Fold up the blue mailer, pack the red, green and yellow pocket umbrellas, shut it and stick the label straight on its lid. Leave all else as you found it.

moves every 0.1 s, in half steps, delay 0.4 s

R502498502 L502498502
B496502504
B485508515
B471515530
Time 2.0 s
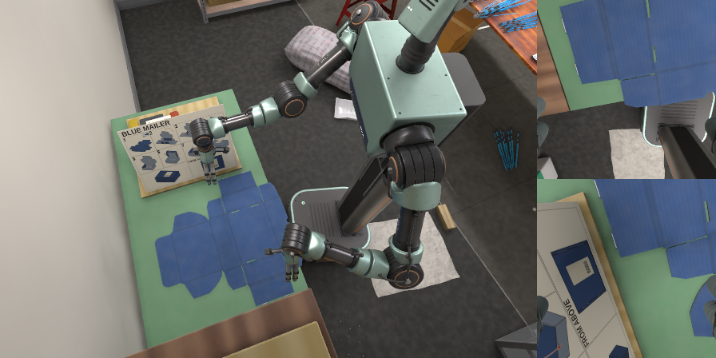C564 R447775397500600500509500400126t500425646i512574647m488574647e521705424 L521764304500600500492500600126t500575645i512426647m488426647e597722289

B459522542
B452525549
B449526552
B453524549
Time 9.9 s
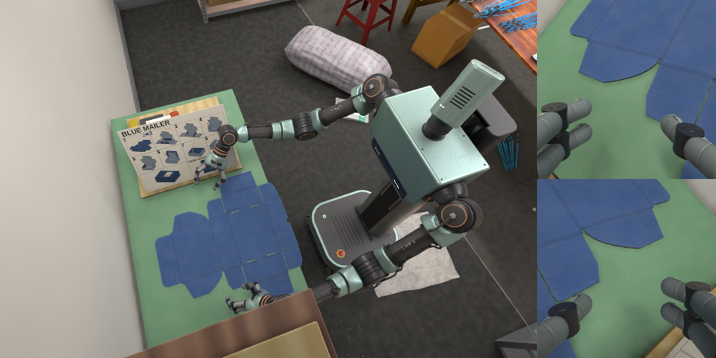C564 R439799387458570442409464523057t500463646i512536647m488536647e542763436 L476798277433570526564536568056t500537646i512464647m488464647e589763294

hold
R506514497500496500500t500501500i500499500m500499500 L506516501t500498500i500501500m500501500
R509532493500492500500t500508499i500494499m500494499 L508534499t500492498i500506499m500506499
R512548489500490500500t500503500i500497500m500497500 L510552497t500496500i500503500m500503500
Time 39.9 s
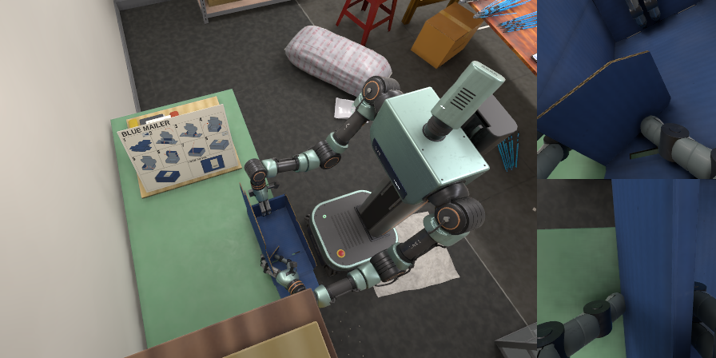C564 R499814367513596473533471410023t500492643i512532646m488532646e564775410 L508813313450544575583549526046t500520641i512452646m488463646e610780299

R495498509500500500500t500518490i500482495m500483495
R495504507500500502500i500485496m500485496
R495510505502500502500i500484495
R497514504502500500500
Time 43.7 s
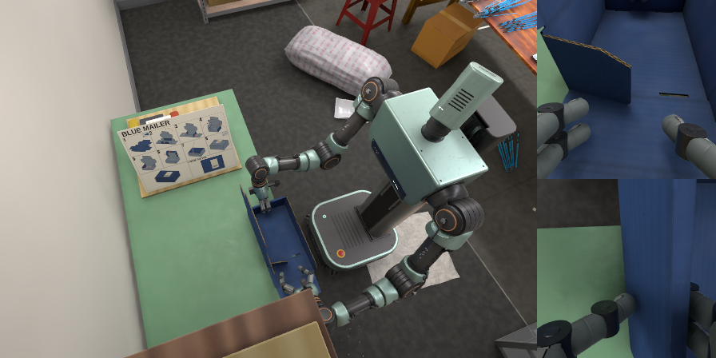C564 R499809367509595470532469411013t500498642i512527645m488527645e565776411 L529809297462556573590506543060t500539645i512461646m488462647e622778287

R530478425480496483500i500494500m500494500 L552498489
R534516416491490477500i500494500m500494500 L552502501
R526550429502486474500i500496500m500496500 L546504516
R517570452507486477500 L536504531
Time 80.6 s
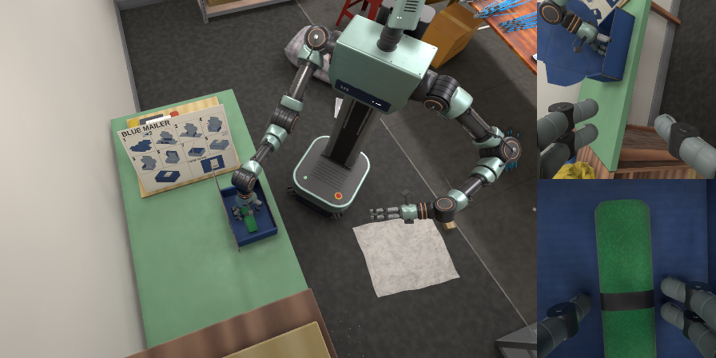C564 R482812359502598478406495467057t500462645i512536647m488536647e521757441 L604776346409541507541586531046t500532645i512469646m488469647e715740396

R481408564489488521500
R470408585487486524500
R460418599488482527500
R449422610490482531500
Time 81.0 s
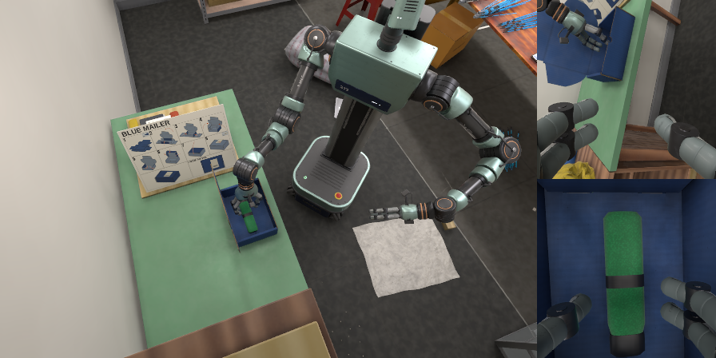C564 R482798362497596473408487464057t500462645i512536647m488536647e523761444 L604776346409541507541586531046t500532645i512469646m488469647e715740396

R442424613493482533500
R436424614499482534500
R432424610506484533500
R431424606510486530500
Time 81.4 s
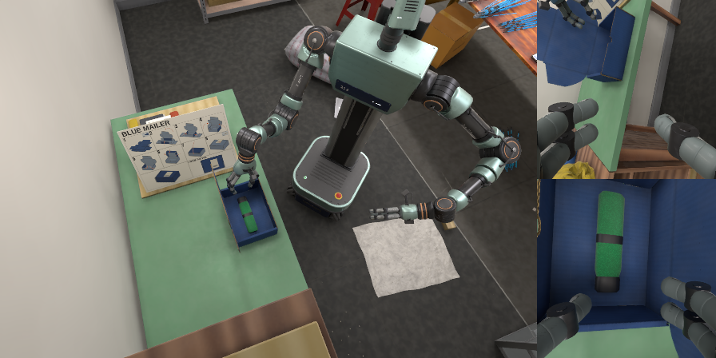C564 R476779379483592464416468457057t500462645i512536647m488536647e521770456 L604776346409541507541586531046t500532645i512469646m488469647e715740396

R431422606514488528500
R431420604519490525500
R426418601523490521500
R422420600528492518500
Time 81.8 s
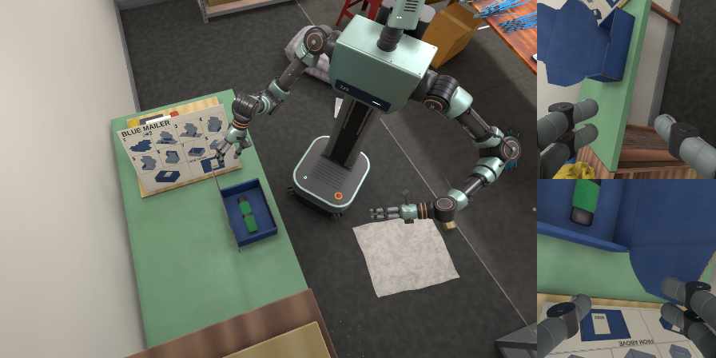C564 R463762403466585459433448447057t500462645i512536647m488536647e503769478 L604776346409541507541586531046t500532645i512469646m488469647e715740396

R416432599530492514500
R408448596533492509500
R398470595534492503500
R395498590533488496500
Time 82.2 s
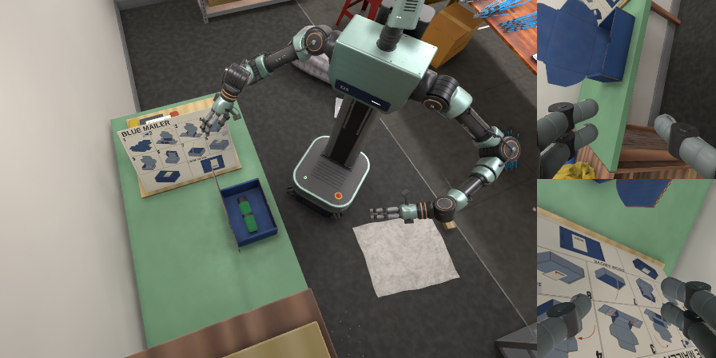C564 R448745425454582467448445434057t500462645i512536647m488536647e483750502 L604776346409541507541586531046t500532645i512469646m488469647e715740396

R395530589535482493500
R404562580534476490500
R416592571534470490500
R431612559529462492500
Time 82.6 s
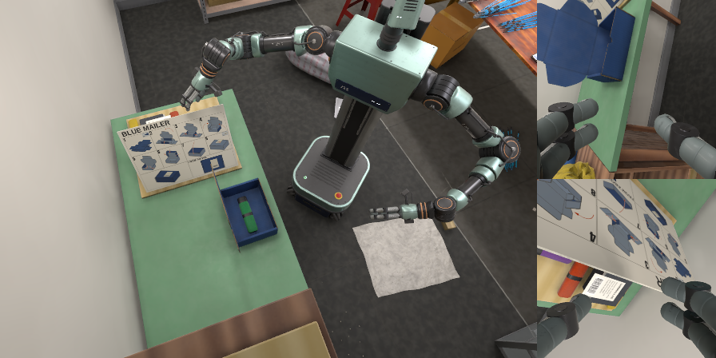C564 R428734446450585484456459420057t500462645i512536647m488536647e477732516 L604776346409541507541586531046t500532645i512469646m488469647e715740396

R448626543523456493500
R457636530519450497500
R465640519512446498500
R472634510506446501500
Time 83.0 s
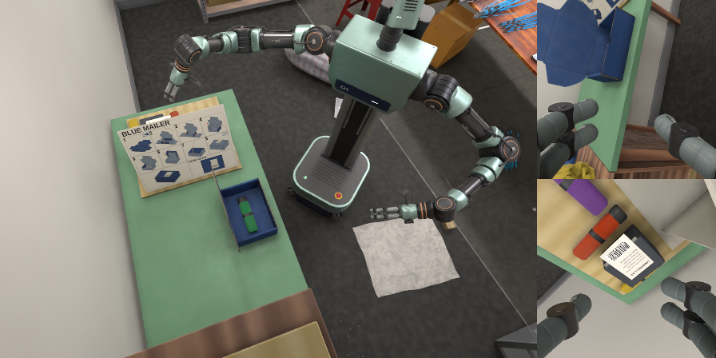C564 R407747464458591498469484406057t500462645i512536647m488536647e477729519 L604776346409541507541586531046t500532645i512469646m488469647e715740396

R479616503502452502500
R486598502502460502500
R492564501502474502500
R498526502
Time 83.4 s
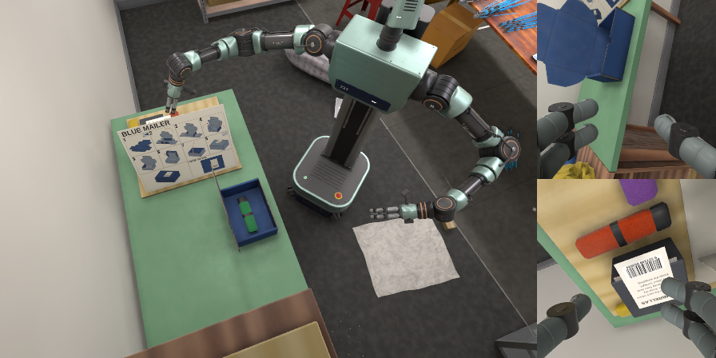C564 R397775471463593497504498400057t500462645i512536647m488536647e480735522 L604776346409541507541586531046t500532645i512469646m488469647e715740396

R501522504502498498500
hold
hold
Rt500497501i500504500m500505502
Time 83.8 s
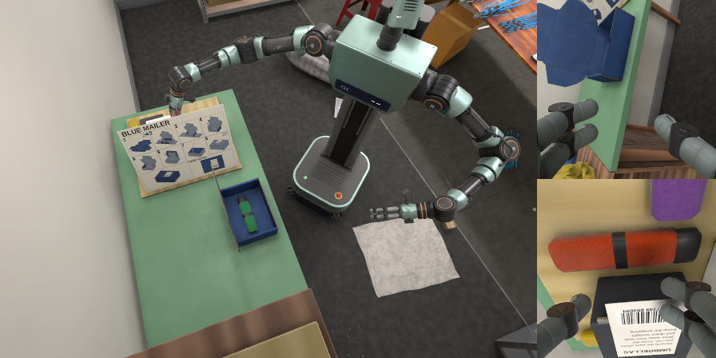C564 R393794471464592487533499406057t500462645i512536647m488535645e482741520 L604776346409541507541586531046t500532645i512469646m488469647e715740396

Rt500480502i500520501m500521503
Rt500457495i500541495m500541498
Rt500445484i500557484m500556491
Rt500453479i500546483m500557488
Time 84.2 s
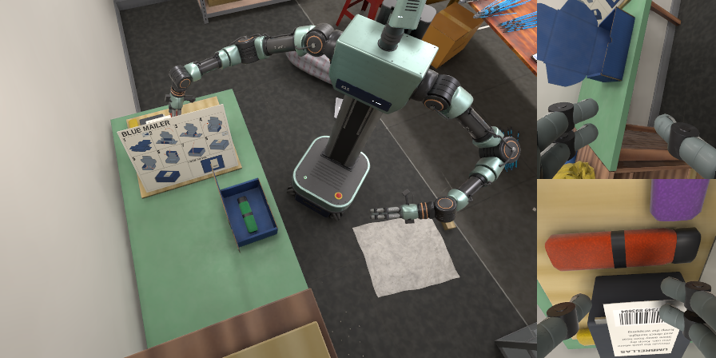C564 R393794471463592485534498406057t500462645i512536647m488535645e482742520 L605776346409541507541586531046t500532645i512469646m488469647e715741396

Ri500529485m500542485
Rt500490492i500514491m500521487
Rm500511492
Rt500495495
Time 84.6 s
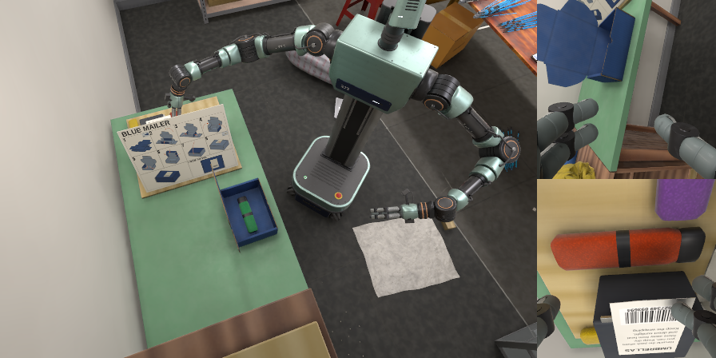C564 R393794472463592485534498406121t500426643i512571645m488556647e482741521 L605776347409541507541586531046t500532645i512469646m488469647e715741396

hold
R502504502t500498498
R502516500
R504532503
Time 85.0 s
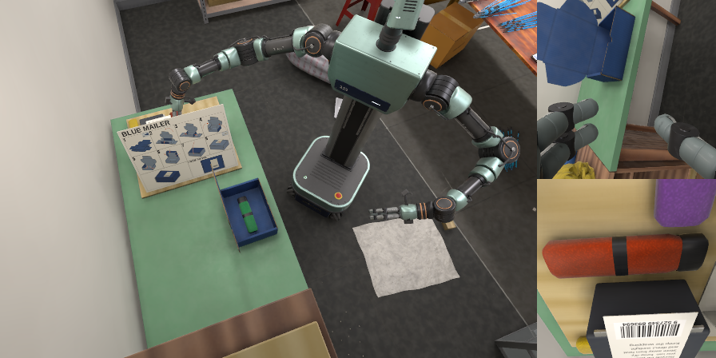C564 R393797471465593487534500406126t500401629i512602629m488600630e483743519 L604776346409541507541586531046t500532645i512469646m488469647e715740396

R504546503
R504548503
R502546500
R502534502
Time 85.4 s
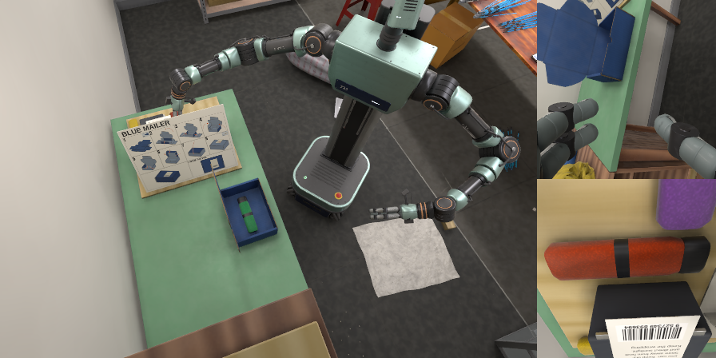C564 R393799471465593487534500406126t500398626i512603629m488602629e483743519 L604776346409541507541586531046t500532645i512469646m488469647e715740396

R502526500
R502516502
R502504500500498500500
hold
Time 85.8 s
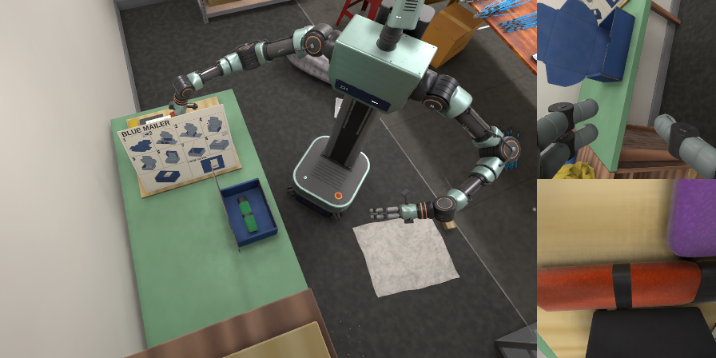C564 R394809472465593487534500406126t500398626i512603629m488602629e485748516 L604776346409541507541586531046t500532645i512469646m488469647e715740396

hold
hold
hold
hold
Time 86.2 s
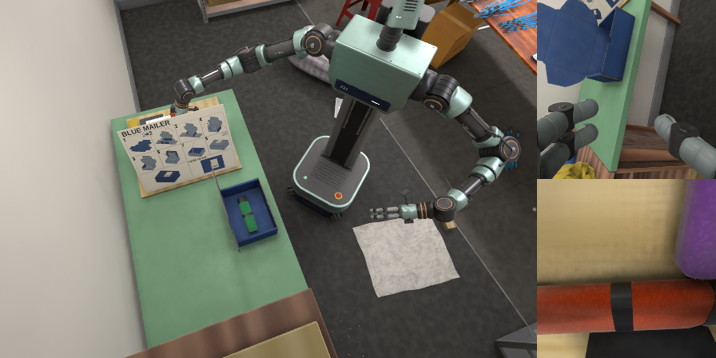C564 R394813472465593487534500406126t500398626i512603629m488602629e485750515 L604776346409541507541586531046t500532645i512469646m488469647e715740396

hold
R504496501
hold
R502498502
hold
Rt500504504i500495503m500495503
Rt500512510i500486508m500487508
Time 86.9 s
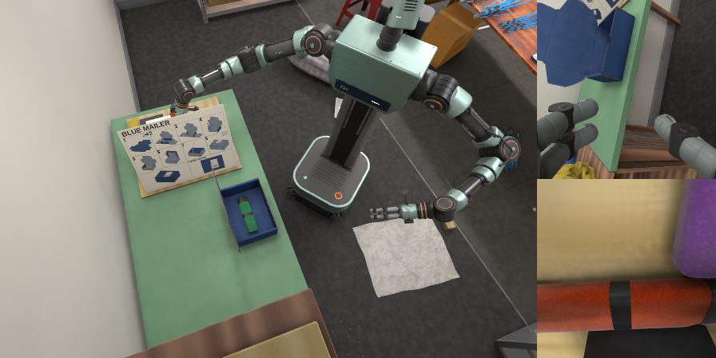C564 R394813471465593487534500406126t500398626i512603629m488602629e485750515 L604776346409541507541586531046t500532645i512469646m488469647e715740396

Rt500512510i500487508m500487508
Rt500512510i500496503m500487508
Rt500511508i500506496m500489507
Rt500501500i500500499m500499500
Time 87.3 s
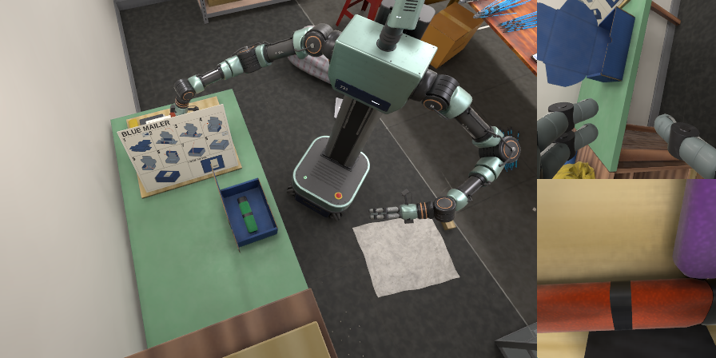C564 R394813471465593487534500406126t500400627i512600630m488600630e485750515 L604776346409541507541586531046t500532645i512469646m488469647e715740396

Rt500508503i500490505m500493503
Rt500517508i500483509m500484508
R502498500t500525511i500481510m500477510
R502492502
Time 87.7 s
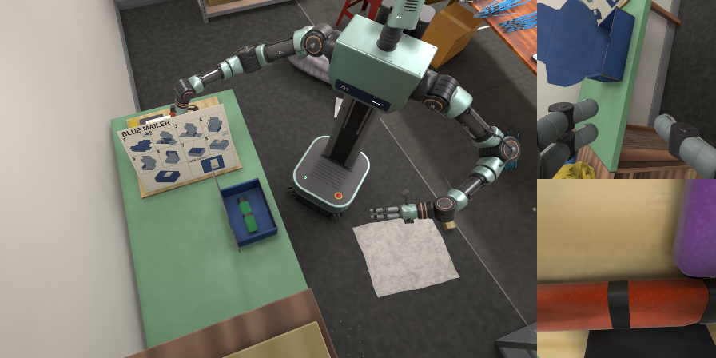C564 R394813472465593487534500406126t500409636i512596633m488590637e485749515 L604776346409541507541586531046t500532645i512469646m488469647e715740396

R502482502t500525511
R508462503502502500500
R520444505506502499500
R539422511515504494500i500485508m500478509
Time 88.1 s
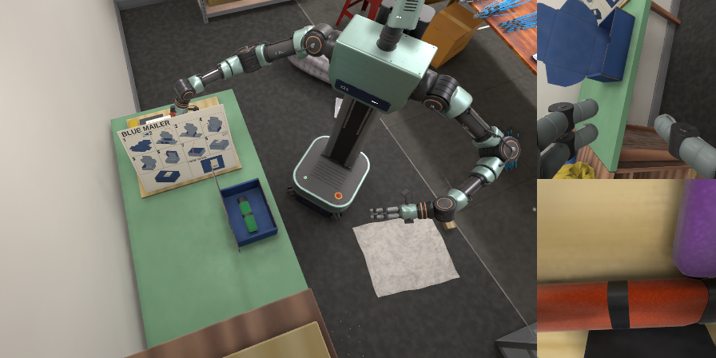C564 R394813471465593487534500406126t500411636i512591635m488588637e485749515 L604776346409541507541586531046t500532645i512469646m488469647e715740396

R556408516523506491500
R560390520527514494500
R554376520527522498500
R532364517520532505500
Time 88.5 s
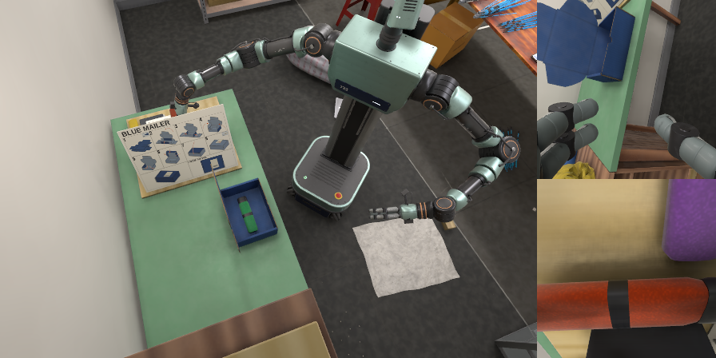C564 R397804472466594491533503406126t500411636i512591635m488588637e484747519 L604776346409541507541586531046t500532645i512469646m488469647e715740396

R511354512512542516500
R494354501498548532500
R489354488486550544500
R500366468477538553500
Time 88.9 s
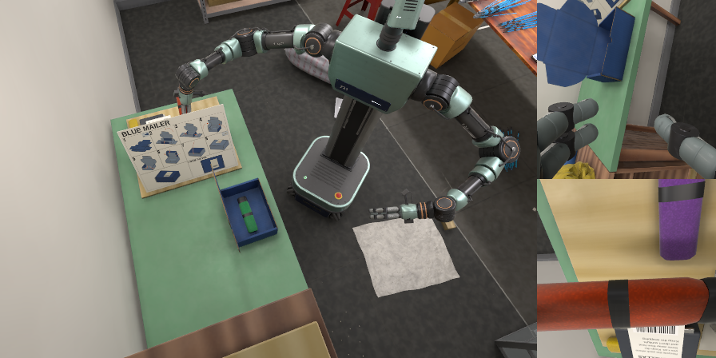C564 R408780476469594513521520404126t500411636i512591635m488588637e482736526 L604776346409541507541586531046t500532645i512469646m488469647e715740396

R520384442474522557500
R546412417475504551500
R567442396478486541500
R580470390484474530500
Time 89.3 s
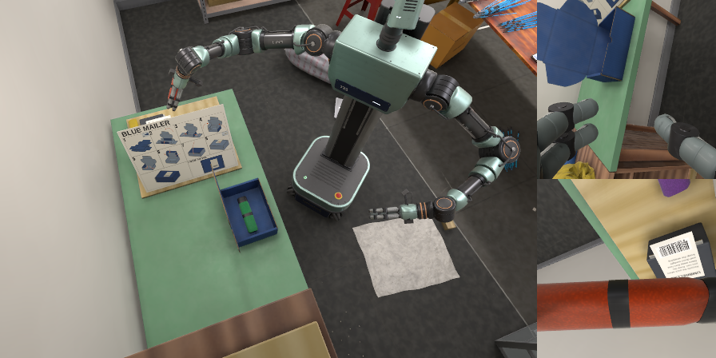C564 R406750475452585522483516403126t500411636i512591635m488588637e479731521 L604776346409541507541586531046t500532645i512469646m488469647e715740396

R590488385487466520500t500524510m500477510
R592502389488464511500
R593512394489464505500
R593524396490466499500
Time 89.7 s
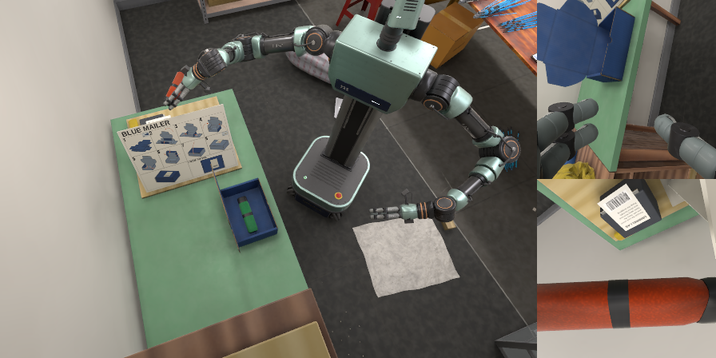C564 R416733455425566508483492402126t500411636i512591635m488588637e479736516 L604776346409541507541586531046t500532645i512469646m488469647e715740396

R591534395491468493500
R589542397494474485500
R587550395497478481500i500486507m500476510
R581560392501482480500
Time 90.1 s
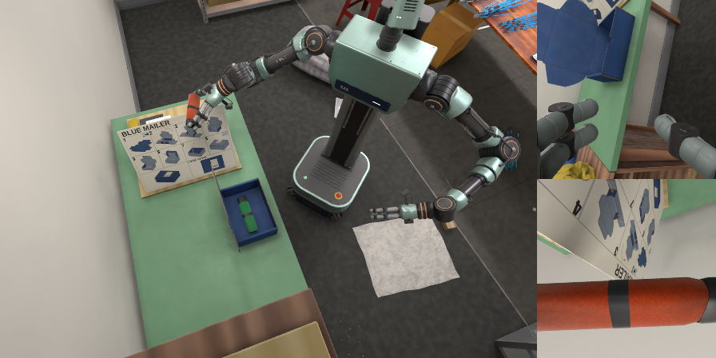C564 R436734430422560482509483402126t500411636i512591635m488589637e486754498 L604776346409541507541586531046t500532645i512469646m488469647e715740396

R573566395505484478500
R571570395507488477500
R567574394511490475500
R563578396515492478500
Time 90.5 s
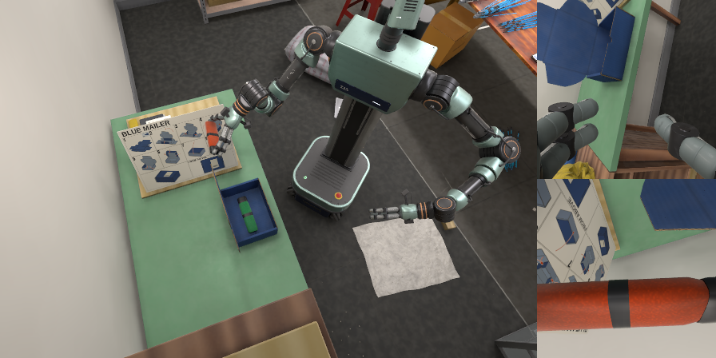C564 R454744407433567467525477406126t500411636i512591635m488589637e506769472 L604776346409541507541586531046t500532645i512469646m488469647e715740396

R558580399517492480500
R556588403521492481500
R548592412524494485500
R535588434524494489500
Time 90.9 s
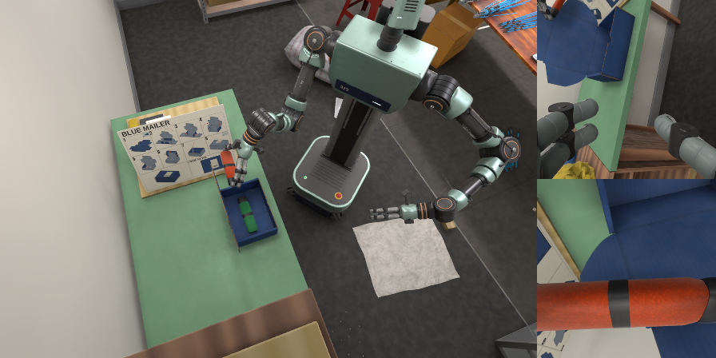C564 R469761383449579467529480406126t500411636i512591635m488589637e528770452 L604776346409541507541586531046t500532645i512469646m488469647e715740396

R524582457519494491500t500523510m500475510
R508556483513496494500
R500532498506498497500
R498510502502500498500
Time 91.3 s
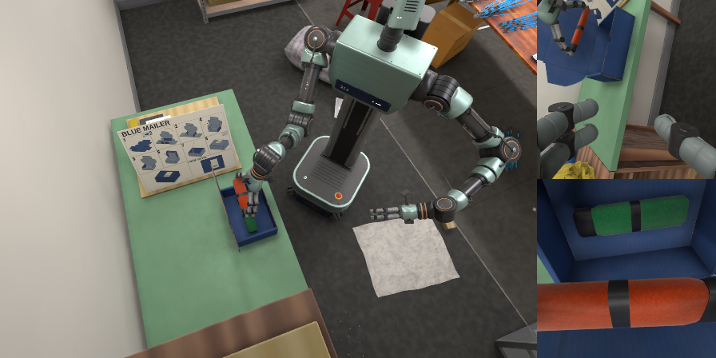C564 R480781363461590480532493405126t500411636i512591635m488589637e536762440 L604776346409541507541586531046t500532645i512469646m488469647e715740396

R499502504
hold
R499498504
hold
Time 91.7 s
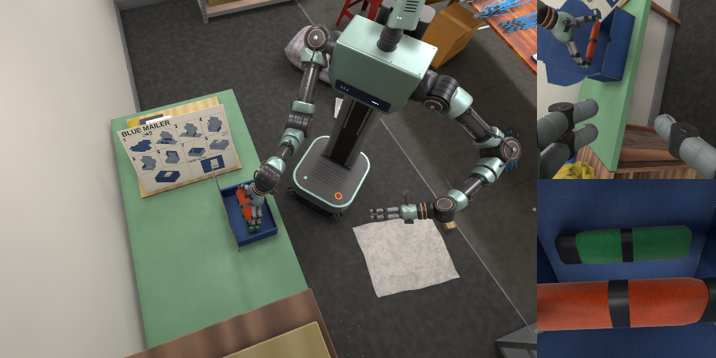C564 R482792359465593487534500406126t500411636i512591635m488589637e536758436 L604776346409541507541586531046t500532645i512469646m488469647e715740396

hold
hold
R497498504i500487507m500474511
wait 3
R499510504
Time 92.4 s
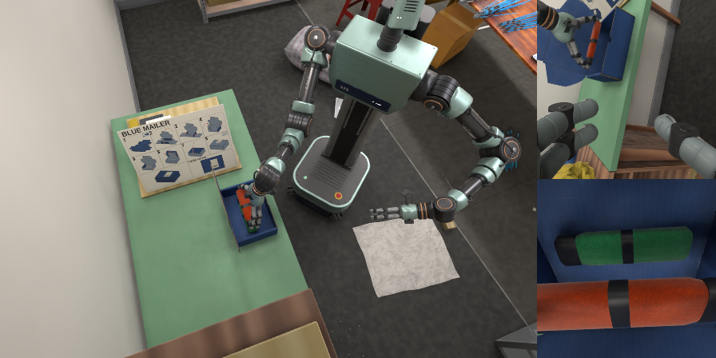C564 R482792359465593487534500406126t500411636i512591635m488589637e535758436 L604776346409541507541586531046t500532645i512469646m488469647e715740396

R499528504
R499548504
R500558502500500502500
R500556502
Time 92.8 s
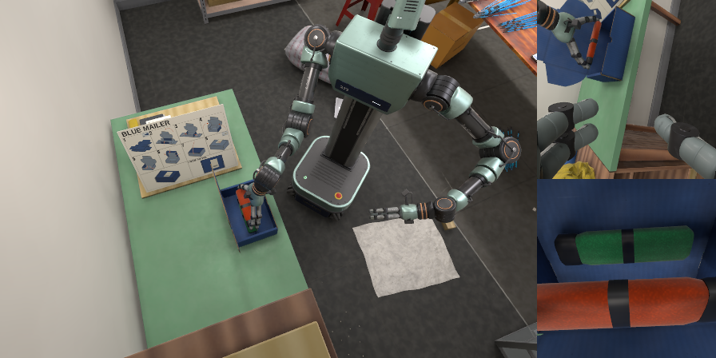C564 R482792359465593487534500406126t500411636i512591635m488588637e535758436 L604776346409541507541586531046t500532645i512469646m488469647e715740396

R500544502500500500500
R500528502
R500514502
R499504504
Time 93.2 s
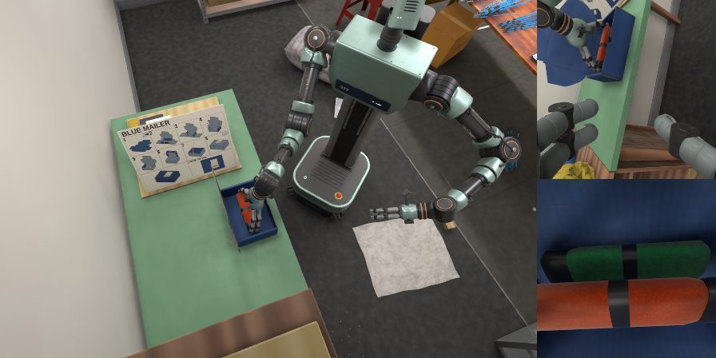C564 R482803359464593488533501406126t500411636i512591635m488588637e535760438 L604776346409541507541586531046t500532645i512469646m488469647e715740396

R501500504
hold
hold
Rt500517508i500491505m500480509
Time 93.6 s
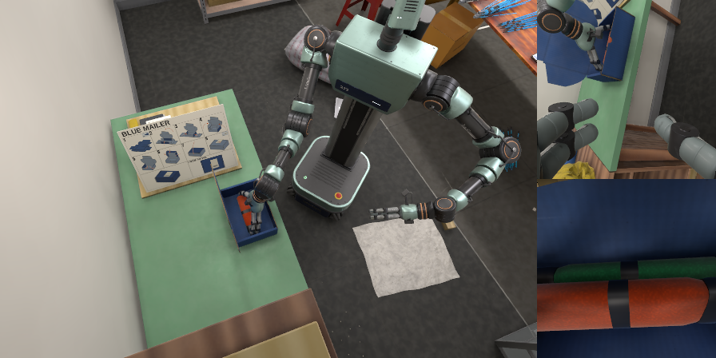C564 R482809358464593488534500406126t500411636i512591635m488589637e535760438 L604776346409541507541586531046t500532645i512469646m488469647e715740396

Rt500506503i500497502m500493504
Rt500499500i500501500m500501500
Rt500498498i500502499m500502498
Rt500497497i500504498m500503497
Rt500497497i500505498m500504497
Rt500494495i500506496m500508495
Rt500495497i500502499m500506497
hold
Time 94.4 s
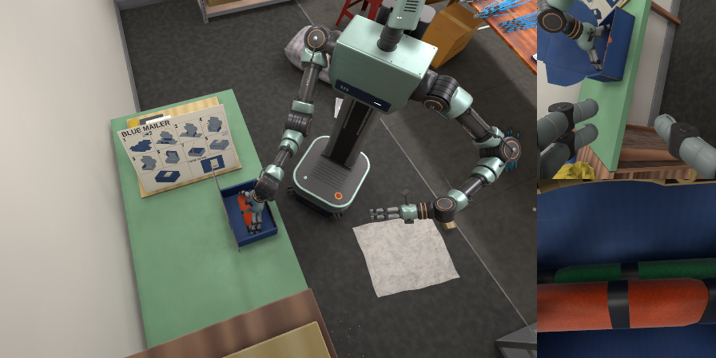C564 R482809359464593488533500406126t500408634i512594634m488591636e535761439 L604776346409541507541586531046t500532645i512469646m488469647e715740396

R500486502
R497472504
R497446506496498501500
R494422511492498501500
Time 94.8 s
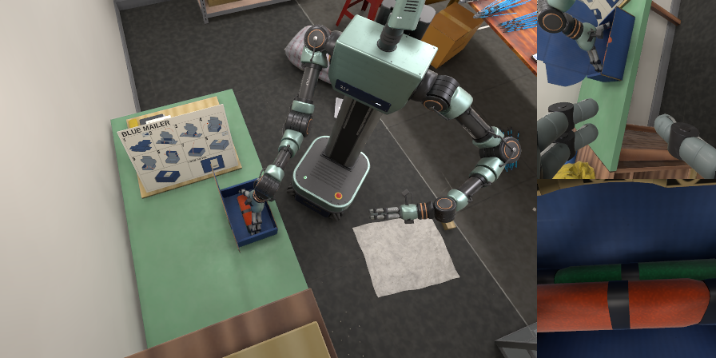C564 R482809359464593488534501406126t500403630i512599631m488598632e535761439 L604776346409541507541586531046t500532645i512469646m488469647e715740396

R484406528484496502500
R471398547479496503500
R458398567479496505500
R446398585479494507500
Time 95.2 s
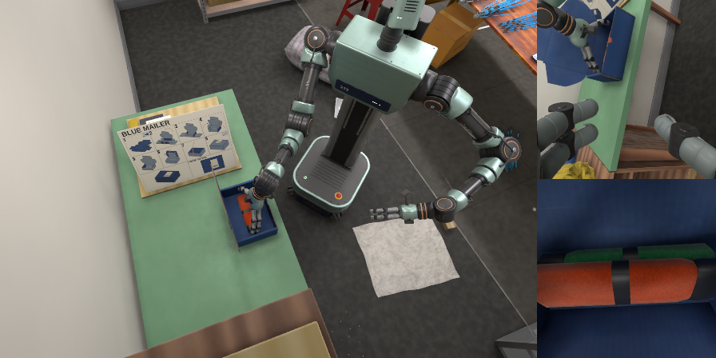C564 R482801359464592486534499406126t500402630i512598632m488598631e536761439 L604776346409541507541586531046t500532645i512469646m488469647e715740396

R436400600483494510500
R431406604486494512500
R427410605490494513500
R425414607494494513500
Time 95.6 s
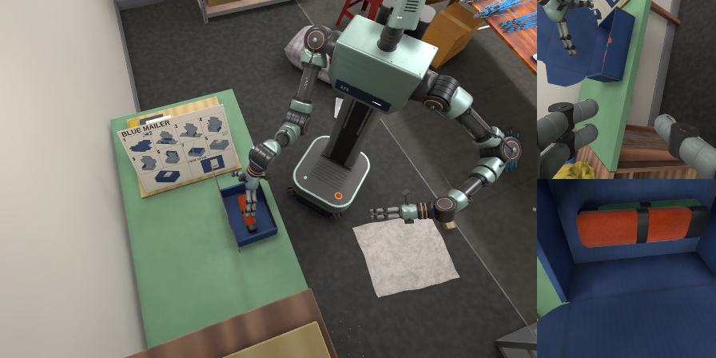C564 R475780370462588471538486408126t500402630i512598632m488598632e534766445 L604776346409541507541586531046t500532645i512469646m488469647e715740396

R421416608498498512500
R419422606505500511500
R415424607509502507500
R412430609512504502500
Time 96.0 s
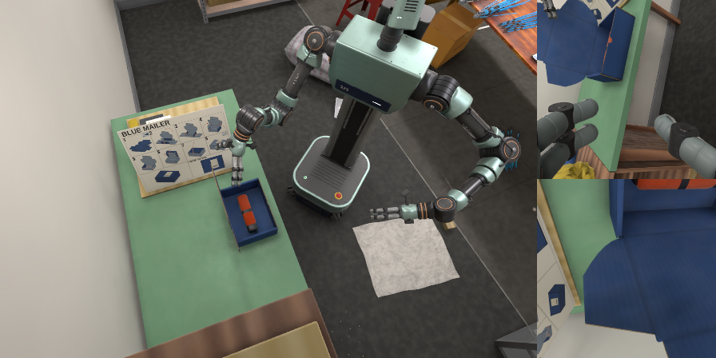C564 R460760391456581461544481412126t500402630i512598632m488598632e516770460 L604776346409541507541586531046t500532645i512469646m488469647e715740396

R410444611515508496500
R405452616515512492500
R405468618516514486500
R409482621515514482500
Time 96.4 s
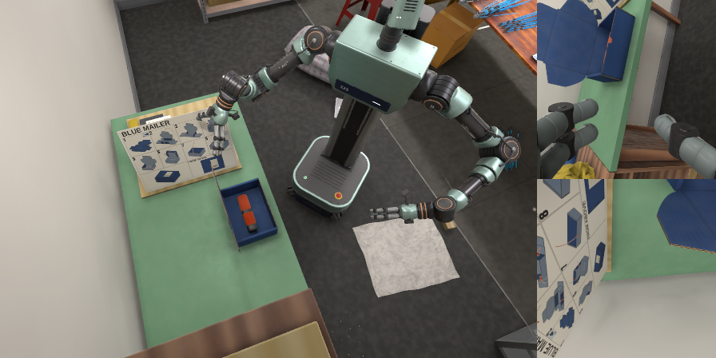C564 R443744414450579464545488411126t500402630i512598632m488598632e491758483 L604776346409541507541586531046t500532645i512469646m488469647e715740396

R413498621513514476500
R414510623512514473500
R421530620508508471500
R432552616504504468500
